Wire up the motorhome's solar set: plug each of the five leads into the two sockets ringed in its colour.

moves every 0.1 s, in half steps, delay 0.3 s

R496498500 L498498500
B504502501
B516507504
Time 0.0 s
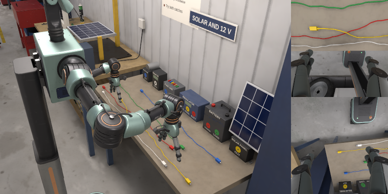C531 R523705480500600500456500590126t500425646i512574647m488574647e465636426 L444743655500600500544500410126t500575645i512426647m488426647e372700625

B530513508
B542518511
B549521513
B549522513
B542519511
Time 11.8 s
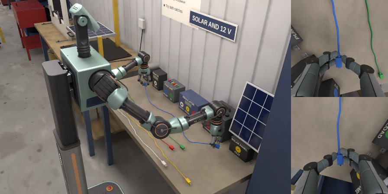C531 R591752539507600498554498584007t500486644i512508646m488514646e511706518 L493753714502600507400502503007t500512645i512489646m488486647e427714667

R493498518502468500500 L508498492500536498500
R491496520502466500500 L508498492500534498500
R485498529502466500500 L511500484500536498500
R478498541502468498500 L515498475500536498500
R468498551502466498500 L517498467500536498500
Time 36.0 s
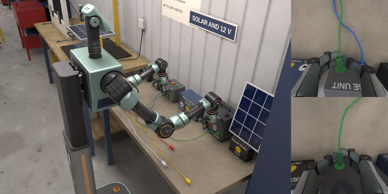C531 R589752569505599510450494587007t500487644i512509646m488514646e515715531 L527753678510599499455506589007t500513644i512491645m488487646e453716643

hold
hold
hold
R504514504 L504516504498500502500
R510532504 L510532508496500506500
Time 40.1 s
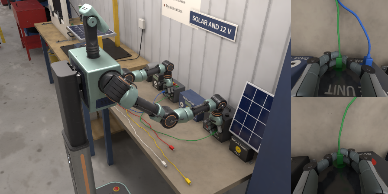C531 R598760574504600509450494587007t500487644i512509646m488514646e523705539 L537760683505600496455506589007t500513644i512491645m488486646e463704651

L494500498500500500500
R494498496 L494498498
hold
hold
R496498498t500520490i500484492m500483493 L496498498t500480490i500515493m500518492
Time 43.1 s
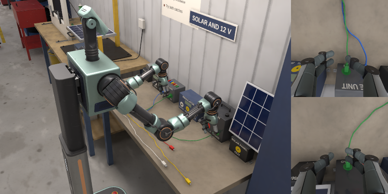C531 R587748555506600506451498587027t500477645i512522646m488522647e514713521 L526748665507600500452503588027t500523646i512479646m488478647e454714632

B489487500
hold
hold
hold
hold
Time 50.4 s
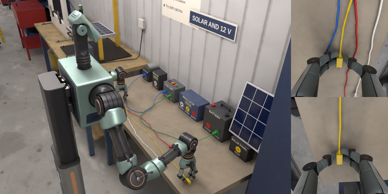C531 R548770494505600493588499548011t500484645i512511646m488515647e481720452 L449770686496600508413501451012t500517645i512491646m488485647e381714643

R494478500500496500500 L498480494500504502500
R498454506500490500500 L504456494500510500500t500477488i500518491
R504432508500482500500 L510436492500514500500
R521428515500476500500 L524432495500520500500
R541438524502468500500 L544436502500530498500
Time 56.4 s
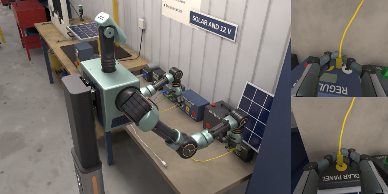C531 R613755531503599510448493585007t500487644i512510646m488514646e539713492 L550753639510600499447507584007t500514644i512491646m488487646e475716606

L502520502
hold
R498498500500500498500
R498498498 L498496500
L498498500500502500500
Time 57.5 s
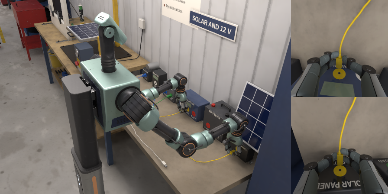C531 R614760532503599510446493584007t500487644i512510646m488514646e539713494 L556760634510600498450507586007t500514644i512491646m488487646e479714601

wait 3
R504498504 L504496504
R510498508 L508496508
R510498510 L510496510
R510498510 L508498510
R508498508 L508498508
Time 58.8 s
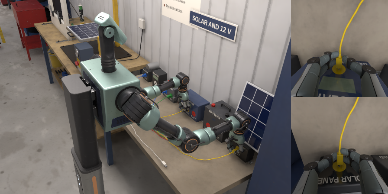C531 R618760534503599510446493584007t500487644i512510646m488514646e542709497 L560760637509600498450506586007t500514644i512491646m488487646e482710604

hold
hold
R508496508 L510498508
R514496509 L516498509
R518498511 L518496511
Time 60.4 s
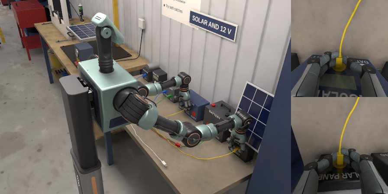C531 R620760535502600509446493584007t500487644i512510646m488514646e546703501 L562760638508600497450506586007t500514644i512492645m488487646e486705607

R494498498 L494496496
R492500498 L492496494
R492498498
hold
hold
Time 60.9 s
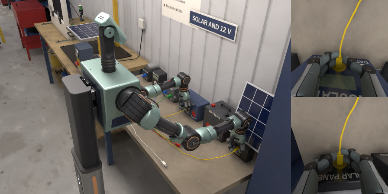C531 R619760535503599510446493584007t500487644i512510646m488514646e544707499 L561760638510600498450506586007t500514644i512492645m488487646e484709605

R496498498t500520490i500484493m500483493 L494496498t500480490i500515493m500517493
R496498500t500509496i500494497m500493496 L496496498t500491496i500504497m500507497
R498498500t500495500i500507500m500504499 L498498498t500504500i500492500m500496499
Rt500490501i500511501m500508500 L498498498t500509501i500487501m500492500
R498498502t500490501i500512501m500508500 Lt500510502i500486502m500492501
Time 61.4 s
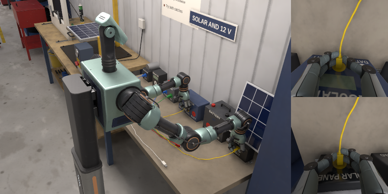C531 R619760535503599510446493584007t500487644i512510646m488514646e544707498 L561760638510600498450507586007t500514644i512492645m488486646e483709605

R498494500i500508501m500506501 L498494500i500491501m500494501
R496480498t500497501i500503501m500502501 L496480500t500502501i500497501m500498501
R492464494 L490464496
R480448489498502498500t500501500 L480450489502500500500i500501500
R467444483498504498500t500501500 L471444483504500500500
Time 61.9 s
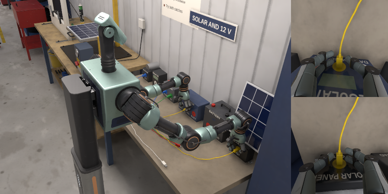C531 R619760535503599510446493584028t500477645i512522647m488522646e544707498 L561760638510600498450507586028t500524646i512478647m488478647e483709605

R461460480496506498500 L463460479504500502500
R463478479496506496500 L463478479504500504500
R476492489 L477492487504502502500
hold
hold
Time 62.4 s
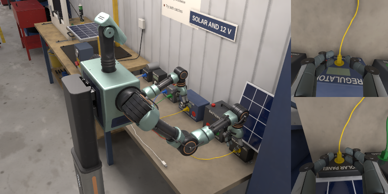C531 R613748531505600508448496586027t500477645i512522647m488522647e540711495 L555748634509600501450504586027t500523646i512479647m488478647e481712601

hold
hold
hold
B497502500
B490508500
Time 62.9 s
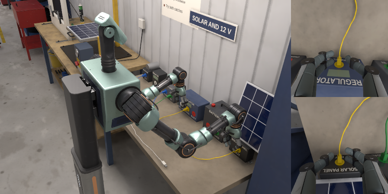C531 R611748531506600507449497586027t500477645i512522647m488522647e538713494 L553748633509600502451502587027t500523646i512479647m488478647e480714599

B478516500
B467524500
B460531500
B454536500
B452536500
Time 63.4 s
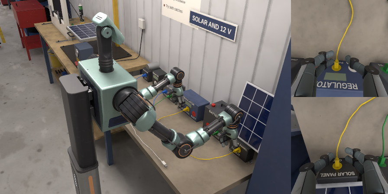C531 R605749531505600507449497586027t500477645i512522647m488522647e533713494 L547748634508600502451502587027t500523646i512479647m488478647e474714599

B453535500
B457532500
R504500498 B464527500
B473521501
B483514501
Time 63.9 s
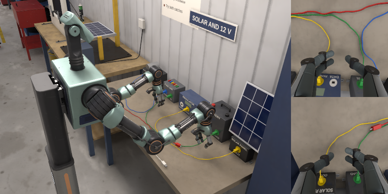C531 R571748536506600507449497586027t500477645i512522647m488522647e502713499 L514748639509600502451503587027t500523646i512479647m488478647e444714604

hold
hold
hold
hold
hold
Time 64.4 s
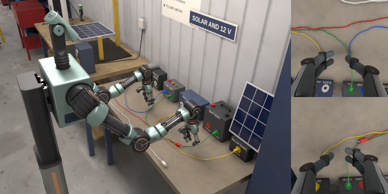C531 R558747539506600507449497586027t500477645i512522647m488522647e487713502 L500748641509600502450503587027t500523646i512479647m488478647e428714607

hold
hold
hold
hold
hold
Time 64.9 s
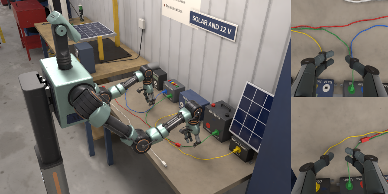C531 R559748538506600507449497586027t500477645i512522647m488522647e487713501 L501747641509600502450503587027t500523646i512479647m488478647e428714606

R494498504500506500500 L481498515500492500500
R488500508500512500500 L461500534500482500500
R484500513500518500500 L446504552500474500500
R485502517500524500500 L437504565500470500500
R485504517498526500500 L431504569500468500500
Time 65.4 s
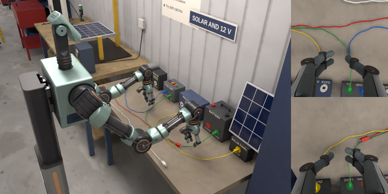C531 R559748539506600507451497587027t500477645i512522647m488522647e487713502 L499748643508600503447502585027t500523646i512479647m488478647e427714607

R485506519498528500500 L427504571500464500500
R485504519500528500500 L427506571500464500500
R483504519500528500500 L429504571500464500500
R483504517498528498500 L429504571500464502500
R485504519498528498500 L429504571500464502500
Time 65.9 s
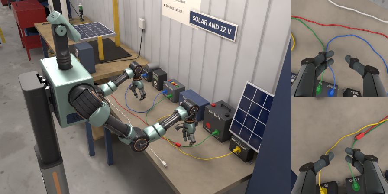C531 R556750544507600505473497596027t500477645i512522647m488522647e484715506 L482749661507600505424502565027t500523646i512479647m488478647e414719620

R485504519500528500500 L429506569500464500500
R485504519500530500500 L427504573502464500500
R485504517500528500500 L429504571500466502500
R485504517500528500500 L431504569500464502500
R485506517500528500500 L429504569500464500500
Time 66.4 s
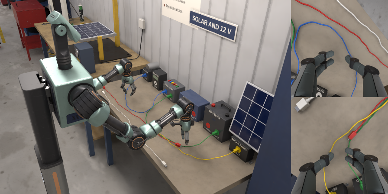C531 R552751549508600502500498600027t500477645i512522647m488522647e480716511 L462751681504600507406502535027t500523646i512479647m488478647e397718636

R485506519500528500500 L429504569500464500500
R485504517500528500500 L427504571502464500500
R485504517498530500500 L427504571502464500500
R485506517498528500500 L429504569500464500500
R485504517500528500500 L431502567500466502500
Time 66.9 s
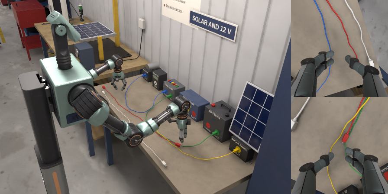C531 R548753554509600499527499596027t500477645i512522647m488522647e476717516 L443753701501600508400501502027t500523646i512479647m488478647e381711649

R485504517500528500500 L431502567502466502500
R485506517500528500500 L431502569502464500500
R487504515500526500500 L433502567502466500500
R488502512500522500500 L440502558500470500500
R492502508500518500500 L452502546502476502500
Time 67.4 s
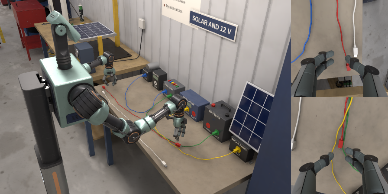C531 R544755560508600496552500585027t500477645i512522647m488522647e473716521 L424755721497600508405500468027t500523646i512479647m488478647e372702657

R494502504500512500500 L465500529502482502500
L481498515
R498498498
hold
hold
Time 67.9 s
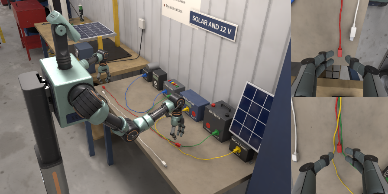C531 R542756563507600494566500575027t500477645i512522647m488522647e472716524 L411756735495600507415500447027t500523646i512479647m488478647e373696662

hold
hold
hold
R500500496 L500496496
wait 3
R511502486500502500500t500505500i500494500m500494500 L498500496
R525508473 L498502496
R538512460t500505500i500494500m500494500 L500506494
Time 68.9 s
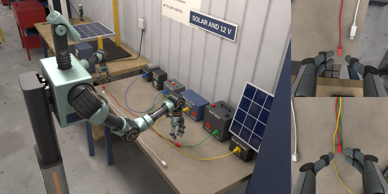C531 R542756563507600494566500576027t500477645i512522647m488522647e472716524 L411756735495600507415500447027t500523646i512479647m488478647e373695662

R544516454t500502499i500497499m500497499 L500506496
R542524456t500510496i500491497m500492497 L498506496500498500500
R537532462502500500500t500504499i500496499m500496499 L498508496
R521536475t500509497i500492497m500492497 L498510496
R508538488t500497502i500503501m500503501 L498510498
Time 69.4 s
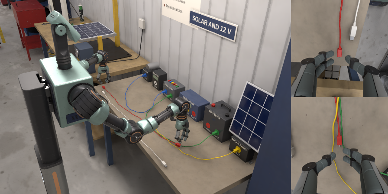C531 R549759555506600494566500575016t500483645i512516647m488516647e478715519 L411758735495600507415500447027t500523646i512479647m488478647e373696661

R500532496t500496502 L498510498
R498522498t500491503i500509502m500509502 L498510496
R498510498t500490501i500510501m500509501 L500510496
L498512496
R500500500 L498510496
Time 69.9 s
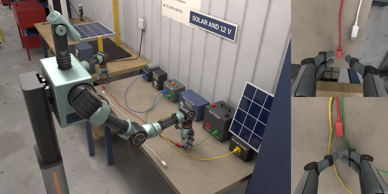C531 R554769550506600495566500575008t500487644i512512646m488512645e481714515 L410761735495600507416500446027t500523646i512479647m488478647e375697661

Ri500505501m500502500 L500510496
Ri500505501 L500510498
R498500500i500505501 L500508498
R486500511i500505501 L500508496
R473500521 L500508496
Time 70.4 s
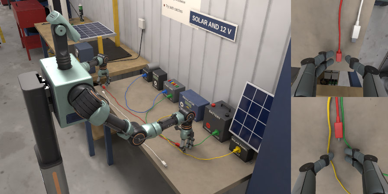C531 R555770551507600495566500575025t500477645i512519646m488521646e481714515 L410765735495600507416500446027t500523646i512479647m488478647e376697660

R467500523 L498506498
R467500523 L498506498
R469500523 L500504496
R473500521i500501501 L500504496
R477500517 L498502496
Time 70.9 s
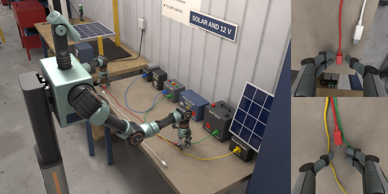C531 R550770555507600495566499575028t500477645i512523646m488521646e478715517 L410768735495600507416500446027t500523646i512479647m488478647e377698660

R479500515i500500501 L498502496
R480500513
R484500509i500499500 L500502496
R490500504
R494500502i500499500 L500500496
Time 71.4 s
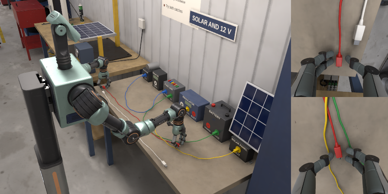C531 R544770561507600495566499575028t500477645i512524647m488521646e472717521 L410770735495600507416500446027t500523646i512479647m488478647e378698660

R496500500 Li500499500
Ri500499500
hold
hold
R496500498500492500500 L498500496i500499501
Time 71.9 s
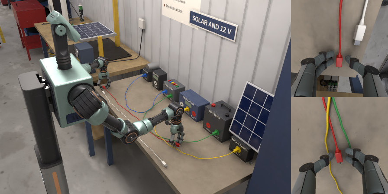C531 R541770563507600495566500575027t500477645i512522647m488521646e471717522 L410770735495600507416500446027t500523646i512479646m488478647e378698660

R494502496498486500500i500499500 L498502496
R492502496498482500500
R492502496498482500500t500504500i500495500m500496500 L498504496t500495500i500503501m500505500
R494504498m500495500 Lt500494500i500504501m500506500
R496508498500496502500t500504500i500495500 Lm500506500
Rt500504500i500495500m500495500 Lt500494500i500505500m500506500
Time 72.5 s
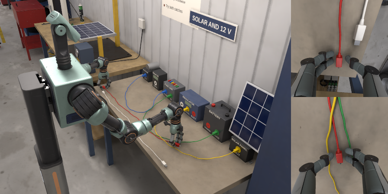C531 R540770563507600495560500580027t500477645i512522647m488521646e469718522 L410770735495600507416500446027t500523646i512479646m488478647e378698660

Rt500504500m500495500 Lt500494500i500505500m500506500
R496506496498500500500t500504500m500495500 Lt500494500i500505500m500506500
Rt500504500i500496501m500495500 Lt500500499i500505500m500501499
Rt500499500m500501500 Li500505500
Ri500496501m500501500 Li500505500
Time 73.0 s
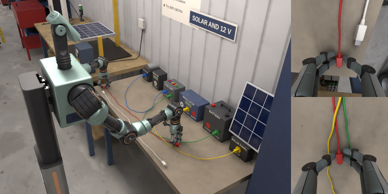C531 R540770563507600496556500583016t500483645i512517646m488515647e469718522 L411770735496600508416501446014t500515646i512482647m488485647e379698660

Ri500495500 L498504496
Ri500495500 Li500504500
Ri500495500 Li500504500
hold
Ri500496500 Lt500495498i500502499m500505498
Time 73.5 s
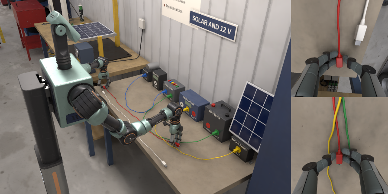C531 R540770563507600496556499583014t500483646i512513646m488515647e469718522 L411770735496600508416501446012t500516645i512488646m488485647e379698660

Lt500485494i500509496m500512495
Ri500496500 Lt500476488i500516492m500519491
Rt500505498i500498499m500495498 Lt500475487i500518492m500520491
Rt500515494i500491496m500487495 L498500494
R498496496t500524488i500484492m500481491 L500486492500504500500t500477488
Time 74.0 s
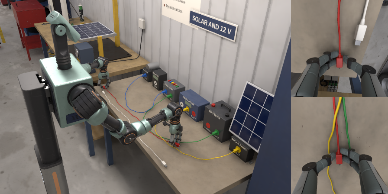C531 R540770563507600496556500583012t500482645i512509646m488515647e469718522 L410771735496600507416500446009t500515645i512490646m488486646e379698660

R496482498500496500500t500525487i500482491m500480491 L502466490500508498500
R496464502502494500500 L508440488500514498500
R494450504502492500500t500523488 L517426483500522496500
R496440508504486500500 L533432483498530494500
R500438510506480500500 L545450484498534492500
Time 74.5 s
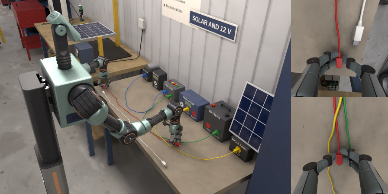C531 R540769563507600495555500584008t500485644i512508645m488512646e468719522 L411768734496600507414501449007t500513644i512490646m488487646e376698660

R504452510508476500500 L556468490498536492500
R506468510508474500500 L560482492498538492500
R510480508508474500500 L564490491498538492500
R510488504508474500500 L562496492498536492500
R510494504508474500500 L562498490500536492500
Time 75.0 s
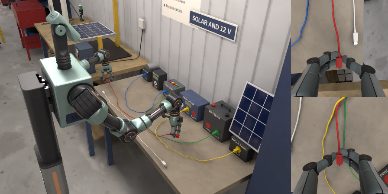C531 R539755566508600501542496591007t500486644i512508645m488512646e469717524 L421753731504600506404505474007t500513644i512490646m488487646e374696661

R508498504508474500500 L556496490500536494500
R506498502508474500500 L550496488500536492500
R506500502510474500500 L543496486500536492500
R504498502510474500500 L533498485498536492500
R504498502508472500500 L529496483498538492500
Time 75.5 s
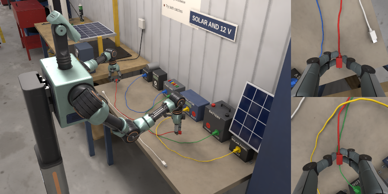C531 R542752568507599510518489598007t500486644i512508645m488512646e473716522 L438753729512599501401512509007t500513644i512490646m488487646e388695661

R502498502508472500500 L525496481500538492500
R500498500508474500500 L523498481500536492500
R500498500508476498500 L519498479498536494500
R500500500508476498500 L515496477498536494500
R498498500508478500500 L511496480500532492500
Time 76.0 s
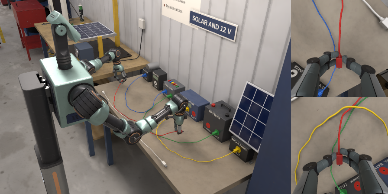C531 R543752570503598519492481598007t500486644i512508645m488512646e475716519 L448753726518598494411519542007t500513644i512490646m488487646e396693661

R498498500506480500500 L509496482500530494500
R498498498504486500500 L505496484498524496500
R500498498504492500500 L504496488498516496500
R500498498502496500500 L502498492500508498500
R498498498
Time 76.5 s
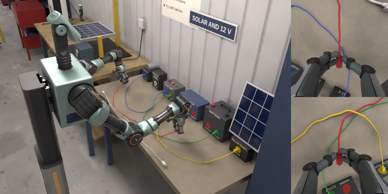C531 R543752571499597526471475593007t500486644i512508645m488512646e477716517 L453753721521597486431525568007t500513644i512490646m488487646e399692660

hold
hold
hold
L498496494
hold
hold
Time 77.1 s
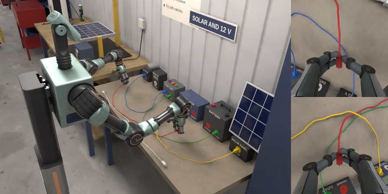C531 R543752571498596527468474591007t500486644i512508645m488512646e477716516 L453753720522596484436526572007t500513644i512490646m488487646e400691660

hold
B503498500
B511492500
B522484500
B533476500
B543469500
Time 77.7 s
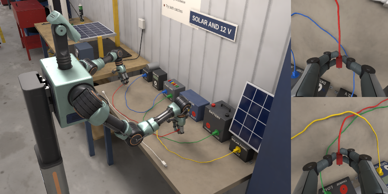C531 R543752571498596527468474591007t500486644i512508645m488512646e477716516 L453753720522596484436526572007t500513644i512490646m488487646e400691660

B548466500
B548466500
B546467500
B539472500
B531478500
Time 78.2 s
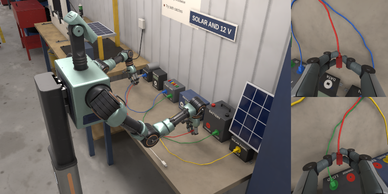C531 R567753568498596527468474591007t500486644i512508645m488512646e501716514 L477753717521596484436526572007t500513644i512490646m488487646e423691658

B521484500
L492496496 B509493500
hold
hold
hold
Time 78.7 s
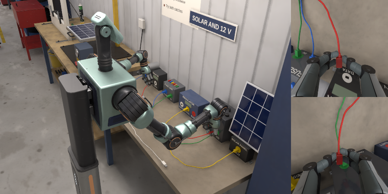C531 R591753565498596527468474591007t500486644i512508645m488512646e524716511 L501753714521596484436526572007t500513644i512490646m488487646e446691655

hold
hold
hold
hold
hold
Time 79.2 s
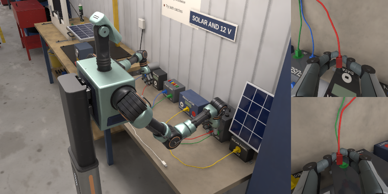C531 R590752566499596527468474591007t500486644i512508645m488512646e525716511 L500753714522596484436526572007t500513644i512490646m488487646e447691655

hold
hold
hold
R498498502500498500500 L515496473500502500500
R494498508 L530496449500504500500
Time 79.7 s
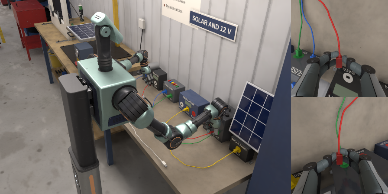C531 R591752565498596527468474591007t500486644i512508645m488512646e525716511 L501753714522596484436526572007t500513644i512490646m488487646e447691655

R490498512502496500500 L541498428500506498500
R489498514502496500500 L549496416500506498500
R489498516502494500500 L554498408500506498500
R489498518502494500500 L558498404500506498500
R487498521502494500500 L560498403498508498500
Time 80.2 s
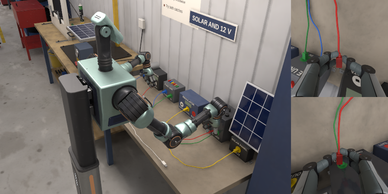C531 R590752568498596527466474590007t500486644i512508645m488512646e524716512 L507753705522596484438526574007t500513644i512490646m488487646e445698651

R483498525502494500500 L558496406498508498500
R481498529502492500500 L558496404500508500500
R481498529502492500500 L558498404500508498500
R483498529504492500500 L558498406498508498500
R483498529504492500500 L558498406498508498500
